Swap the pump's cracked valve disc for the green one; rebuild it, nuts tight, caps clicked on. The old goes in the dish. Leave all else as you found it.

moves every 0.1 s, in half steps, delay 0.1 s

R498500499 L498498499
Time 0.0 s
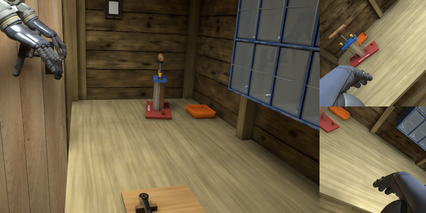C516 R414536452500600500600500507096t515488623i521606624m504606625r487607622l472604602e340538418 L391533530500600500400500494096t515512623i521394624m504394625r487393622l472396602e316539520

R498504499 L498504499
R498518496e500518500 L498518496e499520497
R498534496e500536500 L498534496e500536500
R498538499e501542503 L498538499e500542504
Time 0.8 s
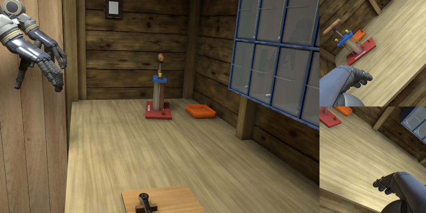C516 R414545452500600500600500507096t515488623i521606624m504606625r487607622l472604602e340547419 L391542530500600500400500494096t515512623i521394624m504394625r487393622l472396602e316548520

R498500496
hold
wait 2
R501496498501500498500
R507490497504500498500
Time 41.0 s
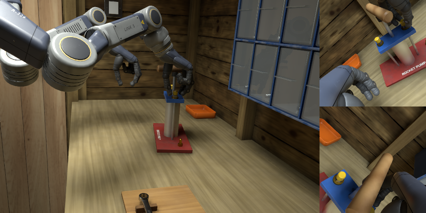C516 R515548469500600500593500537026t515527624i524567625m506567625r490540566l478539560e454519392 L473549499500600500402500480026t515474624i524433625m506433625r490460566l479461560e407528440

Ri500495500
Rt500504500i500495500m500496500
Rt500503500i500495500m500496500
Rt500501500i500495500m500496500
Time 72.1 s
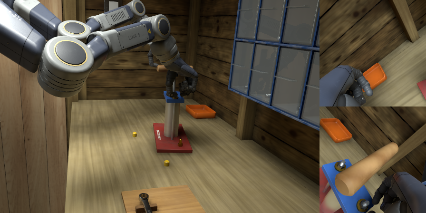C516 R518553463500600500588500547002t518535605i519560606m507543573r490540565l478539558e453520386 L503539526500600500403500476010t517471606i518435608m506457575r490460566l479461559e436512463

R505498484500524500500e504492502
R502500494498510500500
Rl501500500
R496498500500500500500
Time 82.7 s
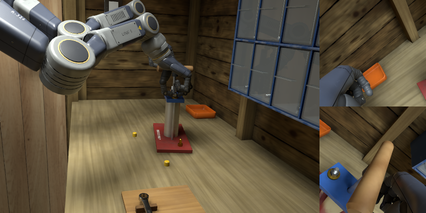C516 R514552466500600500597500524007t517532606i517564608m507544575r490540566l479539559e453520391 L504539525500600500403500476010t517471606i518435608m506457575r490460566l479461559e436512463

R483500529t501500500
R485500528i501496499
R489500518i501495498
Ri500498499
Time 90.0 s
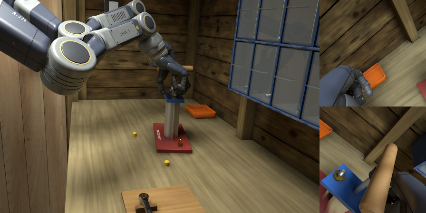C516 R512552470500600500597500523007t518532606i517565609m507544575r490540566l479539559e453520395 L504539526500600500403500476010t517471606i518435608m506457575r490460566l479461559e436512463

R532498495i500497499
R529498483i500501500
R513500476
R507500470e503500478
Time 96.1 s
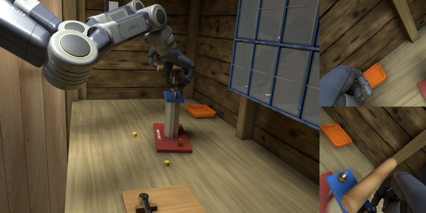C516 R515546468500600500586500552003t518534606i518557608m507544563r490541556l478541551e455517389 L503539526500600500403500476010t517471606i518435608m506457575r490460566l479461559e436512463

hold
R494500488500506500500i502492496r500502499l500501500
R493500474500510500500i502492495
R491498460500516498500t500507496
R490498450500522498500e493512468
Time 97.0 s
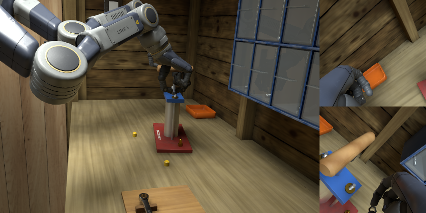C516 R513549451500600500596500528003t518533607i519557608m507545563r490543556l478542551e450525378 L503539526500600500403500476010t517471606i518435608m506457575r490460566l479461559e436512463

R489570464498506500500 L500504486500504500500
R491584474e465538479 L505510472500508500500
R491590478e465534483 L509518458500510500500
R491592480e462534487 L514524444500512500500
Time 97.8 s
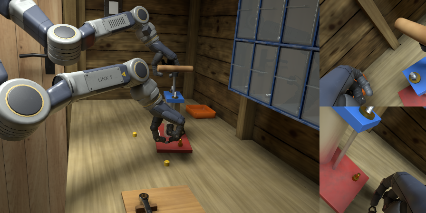C516 R509585439500600499597501524003t518533607i519557608m507545563r490543556l478542551e435540371 L509546506500600500401500489010t517471606i518435608m506457575r490460566l479461559e430516453

R496536500 L508504456
R498522502 L503502476
R498510502 L500500490
hold
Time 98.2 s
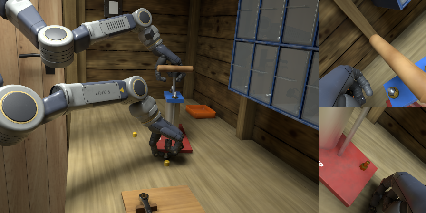C516 R509592439500600500597500524003t518534607i519557608m507545563r490543556l478542551e433541372 L511547497499600500401500490010t517471606i518435608m506457575r490460566l479461559e428517450

hold
hold
hold
hold
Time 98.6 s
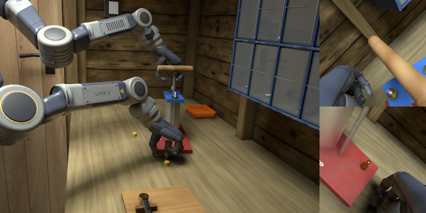C516 R509592439500600500597500524003t518534606i519557608m507545563r490543556l478542551e433541372 L511547497500600500401500490010t517471606i518435608m506457575r490460566l479461559e428517450

L498498504
hold
Rt501507496i500493496
hold
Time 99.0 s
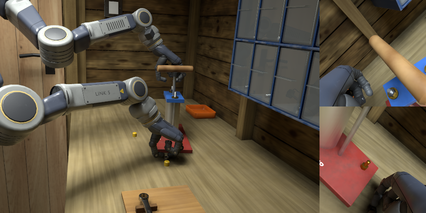C516 R509592439500600500597500524003t518534606i519557608m507545563r490543556l478542551e433541372 L511547498500600500401500490010t517471606i518435608m506457575r490460566l479461559e428516451

hold
Rt501503498i501496498 L502508490500512498500
Rt499500500i501500500 L509520480500524498500
Rt500498500i500501500 L513524478500526500500
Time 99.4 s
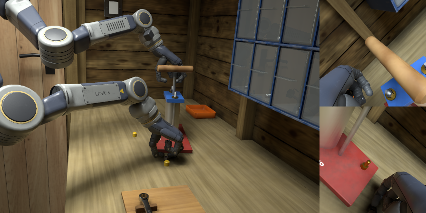C516 R509593439500600500597500524003t518534606i519558608m507545563r490543556l478542551e433541372 L512549495500600500400500499010t517471606i518435608m506457575r490460566l479461559e428517451

R498494500t500496501i500503500 L513520480500524500500
R500470500t500495500i499504500 L505514478500516500500
R500442498t500496500i499507500m500499504r500498504l501498502 L497506476t500496501i500504500
R500426492500498500500m500499506l500499503 L495498484i500505500
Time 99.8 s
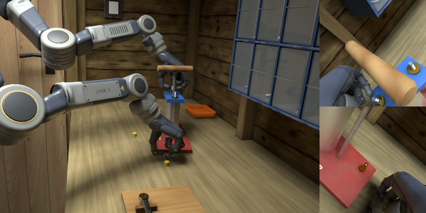C516 R509587439500600500597500524010t518529606i518562608m507545563r490543556l478542551e434540371 L514553491500600500401500511009t517470606i518435608m506457575r490460566l479461559e428518452

R503422484500494500500r500498507l501498505e521478481 L496496494500498500500t500496500i500505500
R507422480500492500500m499500506r500500504l500499503 L498498500500486500500i501506500
R509422476500490500500m499500506r500500503 L498500502500474500500t500498500i501506500e491496484
R507420474500490500500r500500502l500500502 L498500502500468498500t500503500i501506500
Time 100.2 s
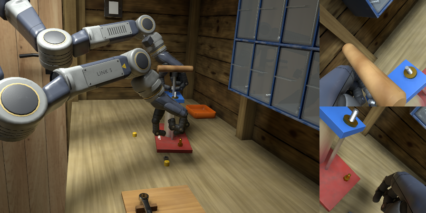C516 R511570435500600500596500529012t518528606i518565608m506544571r490541562l478540556e438536367 L514553490500600500400500501003t517467607i518442609m506457575r490460566l479461559e426518450

R505424474500490500500m500500503r500500502 L498500500500466500500t500500499i500502498m500500499
R503454484r500500502 L496500500500466500500t501497498i500503497m500500498r500500498l500500498
R500484496r500500502l500500502 L496500502500466500500t501495498i501505497m500500497r500500497
L496498502500466500500t501495498m500500497l501500497
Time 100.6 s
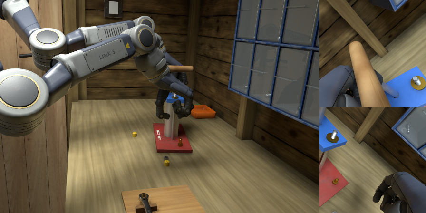C516 R512559431500600500594500534012t518528606i518566608m506543574r490541565l478540558e440533364 L514553490500600500403500475002t517467606i518442608m506457573r490460564l478461558e423519446

Rr500499501 L496500502500466500500t501495498i501507497m500500497r500500497
Rl501499501 L496500502500468500500t501494497m500500497l501499498
L496500502502468500500i501508496m500500497r500499498l500499498e498494492
L496500500502466500500
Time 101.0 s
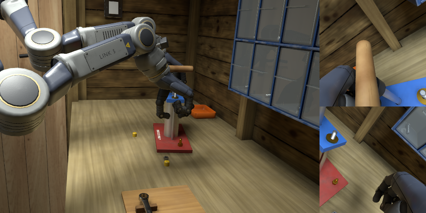C516 R512559431500600500594500534012t518528606i518566608m506543574r490540566l479539560e440533364 L513552490500600500413500451002t517467606i518443608m506457569r490460561l479460555e422518444

L496500500500468500500i501506497r500500499l500500499
L498500500500482500500t500498499i500502499m500500501
L498500500500494500500t500501500i500499500r500501501l500500501
Lt500503500i500498500
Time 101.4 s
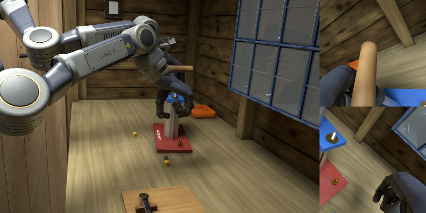C516 R512559431500600500594500534012t518528606i518566608m506543574r490540566l479539560e440533364 L513552490500600500421500439002t517467606i518443608m506457569r490460561l479460555e422518444

Lt500505502i499496500r500500501
Lt500505500i499495500
Lt500502500i499494500m500500502r500500502l500500501
Ll501501503
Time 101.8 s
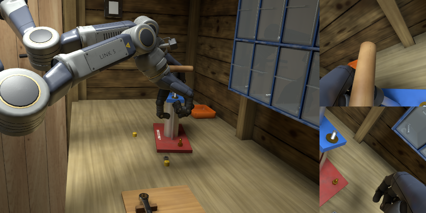C516 R512559431500600500594500534012t518528606i518566608m506543574r490540566l479539560e440533364 L513553490500600500421500439010t517472607i518437608m506457569r490460562l478460556e422518444

L496498502500502500500t500496500i500501500m500500505r500500504l501501504
L496500508498516500500t501497499i501505499m500500503l500501502
L494500514498530500500i500502500m500500503l500500501
L491498520500536500500t501496498i501503498m500499500r500499500
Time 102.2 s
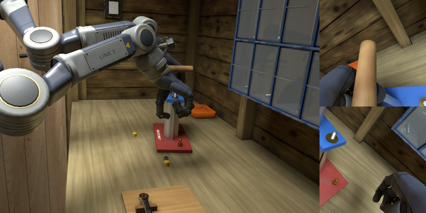C516 R512559431500600500594500534012t518528606i518566608m506543574r490540566l479539560e440533364 L513553491500600500414500448006t518469606i518439608m506457574r490460566l479461559e422518444

L493498518500536498500t500499500i500499500m500499501
L493498518500536498500e514496512
L493498518500536500500m500500501r500500501
L493498516500536500500
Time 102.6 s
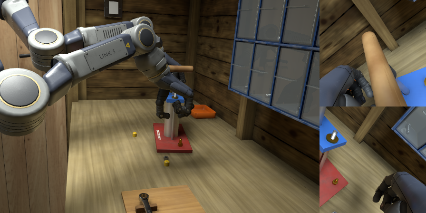C516 R512559431500600500594500534012t518528606i518566608m506543574r490540566l479539560e440533364 L512553495500600500404500474005t518467606i518438608m506456574r490459566l479461559e424518447

L491498518500534500500
L494498512500522500500
hold
hold
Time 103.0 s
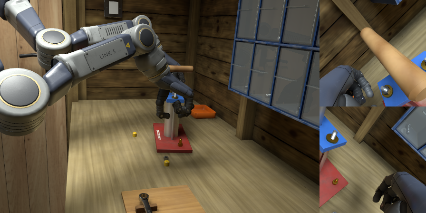C516 R512559431500600500594500534012t518528606i518566608m506543574r490540566l479539560e440533364 L511552497500600500400500490005t517468606i518438608m506456575r491460566l479461559e426519450

hold
hold
hold
R498498502
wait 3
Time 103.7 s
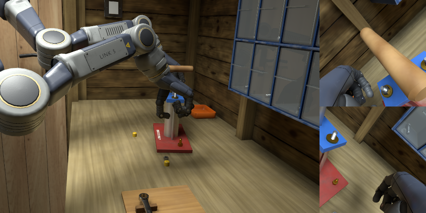C516 R512559431500600500594500534012t518528606i518566608m506543574r490540566l479539560e440533364 L511552497500600500401500490005t517468606i518438608m506456575r491460566l479461559e426519450

Rt500498504i499504506m500500504
Rt500487514i498516515m499503521
Rt500474518i503530517m498523542
Rt499466512i504530510m498555545
Rt499472503i504521501m500554529
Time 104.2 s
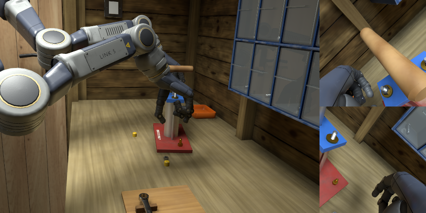C516 R512559431500600500594500534061t518504624i519595626m504564616r490540566l479539560e440533364 L511552497500600500401500490005t517468606i518438608m506456575r491460566l479461559e426519450

Rt498484499i505510499m502541509
Ri504506499m502518500
hold
Rt499500500
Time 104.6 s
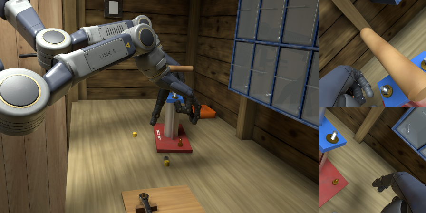C516 R512559431500600500594500534096t516488623i524606624m506605625r490540566l479539560e440533364 L511552497500600500401500490005t517468606i518438608m506456575r491460566l479461559e426519450

Rt499506501i500491501m500493500 L496500496500494500500
Rt500515501i500488501m500488500 L495500482500480500500
Rt500515501i500488500m500488500 L501500470500474500500
Rt500512500i500489500m500488500 L521498473500484500500
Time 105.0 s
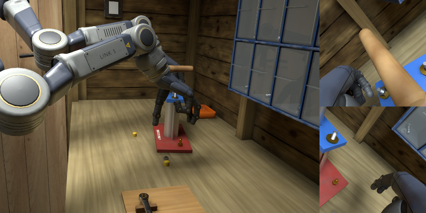C516 R512559431500600500594500534079t515501624i524594625m506595625r490540566l479539560e440533364 L511553494500600500402500478005t517468606i518438608m506456575r491460566l479461559e423519447

Rt500502500i500498500m500497500 L533498479
R500498502t500503500i500498500m500499500 L525498485
Rt500504500i500499500m500499500 L513500478
Rt500510500i500495500m500495500r500500499l500500499 L509502474e498492492
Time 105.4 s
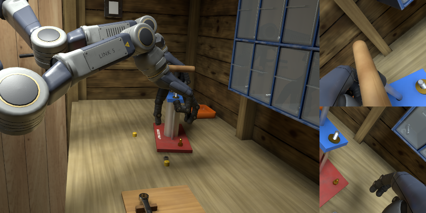C516 R512559432500600500594500534070t515506624i524589625m506591625r490540566l479539560e441532364 L515552490500600500403500476007t516469607i518438608m506456575r491460566l479461559e425517447

Rt500501500i500497500m500496500r500500501l500501500 L501502478t503498498
Rl500501500 L480502491
Rr500500501l500500501 L464500507t501499499
L469496515
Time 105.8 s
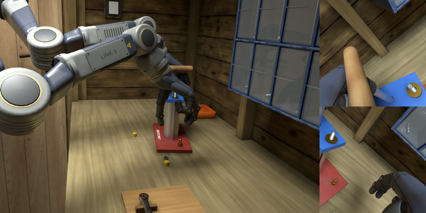C516 R513559431500600500594500534064t515508624i524586625m506587625r490540567l479540560e441532364 L513553487500600500403500476005t518468606i518438608m506456574r491460566l479461559e422518445

L483498521t499500501
L489500528t499501501
L497502526i500505499
L520502513i500505498
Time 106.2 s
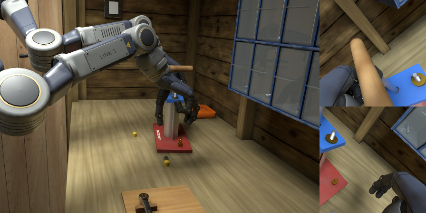C516 R512559431500600500594500534065t515507624i524586625m506587625r490540567l478539560e441532364 L511553491500600500403500476007t518468606i518436608m506456574r491460566l479461559e423519446

L532500497i500504499
L522498487i500501500
L513498478t501497499i500499501
L511500472
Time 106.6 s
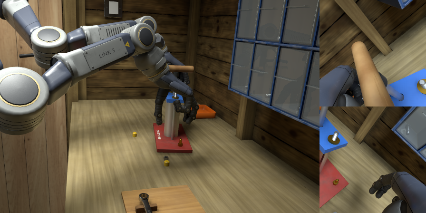C516 R512559432500600500594500534065t515507624i524586625m506587625r490540567l478539560e441532364 L515552490499600500403500476008t515471608i518439608m506456574r491460566l479461559e425517448

L501502476t504496497i500499500e492496488
L480502491t503495497
L464500505t501498499
L470496513t500500501
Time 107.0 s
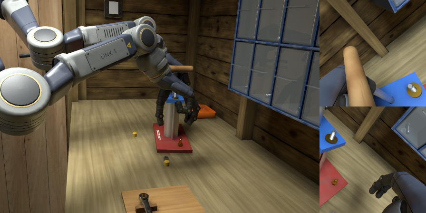C516 R513559431500600500594500534065t515507624i524586625m506587625r490540567l478539560e441532364 L513553487500600500403500476005t518467606i518438608m506456574r491460566l479461559e422518444

L483496521t499501501
R496498502 L489500530
L499502526i500505498
L520502511i500505498
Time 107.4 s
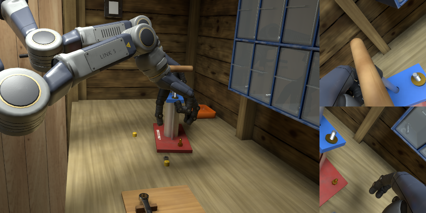C516 R512559431500600500594500534065t515507624i524586625m506587625r490540567l478539560e440532364 L511553491500600500403500476006t518468607i518436608m506456574r491460566l479461559e423519446

L532498497i500504499
L522498487i500501500
L513500478i500499500
L511500474
